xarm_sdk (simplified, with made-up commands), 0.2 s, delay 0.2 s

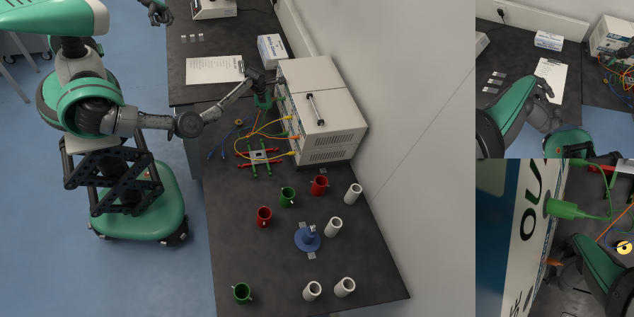R 738 -134 64, 64 51 -57, -22 -59 -78, 14, tips 17 27 106, 17 67 108, 7 44 74, -10 41 66, -21 39 59. L 389 270 272, -12 -67 -73, -94 -15 29, 13, tips 17 -27 106, 18 -67 108, 6 -43 74, -10 -41 66, -21 -39 59. Base. Camera 198 -987 1016, 23 53 -82, 92 -40 -1
right.set_servo_cartesian([737.7, -134.1, 64.5, -126.1, -15.2, -40.4])
right.set_gripper_position(121)
right.move_thumb(17.1, 26.8, 106.5)
right.move_index(17.5, 67.2, 107.5)
right.move_middle(6.7, 43.7, 74.0)
right.move_ring(-10.1, 41.0, 65.6)
right.move_little(-21.3, 39.5, 59.0)
left.set_servo_cartesian([388.6, 269.6, 271.6, 158.3, -38.3, -67.0])
left.set_gripper_position(114)
left.move_thumb(17.5, -27.1, 106.3)
left.move_index(17.5, -66.6, 107.9)
left.move_middle(6.4, -43.2, 74.1)
left.move_ring(-9.9, -40.7, 65.6)
left.move_little(-21.4, -38.8, 59.3)
base.move(0.0, 0.0, 0.0)

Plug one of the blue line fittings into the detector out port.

right.set_servo_cartesian([714.6, -146.3, 127.9, -126.9, -16.4, -36.3])
right.move_thumb(17.0, 26.5, 106.5)
right.move_index(17.5, 67.3, 107.5)
right.move_middle(6.7, 43.7, 74.1)
right.move_ring(-10.1, 40.1, 65.8)
right.move_little(-20.9, 39.6, 59.2)
left.set_servo_cartesian([388.2, 269.2, 271.7, 158.3, -38.3, -67.1])
left.set_gripper_position(117)
left.move_thumb(17.3, -27.7, 106.3)
left.move_index(17.5, -66.7, 108.0)
left.move_middle(6.4, -43.2, 74.2)
left.move_ring(-9.9, -40.7, 65.8)
left.move_little(-20.8, -39.4, 59.5)
